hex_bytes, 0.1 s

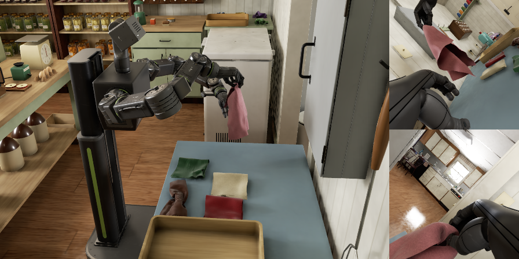R 155 567 1423, 47 88 7, 87 -47 12, 0, tips 14 36 102, 20 48 104, 5 47 104, -9 36 47, -18 35 43. L 132 789 1621, 18 82 -54, -27 57 77, 40, tips 13 -13 105, 20 -65 105, 5 -66 106, -8 -34 56, -18 -33 50. Base. Camera 1675, -1 47 88, 100 3 0

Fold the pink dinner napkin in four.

7FF7F88047FF7FE7F3FE4800800800800800800800800800800800800800800800800800800800800800817800800800800800800800800800800800800800800800800800800
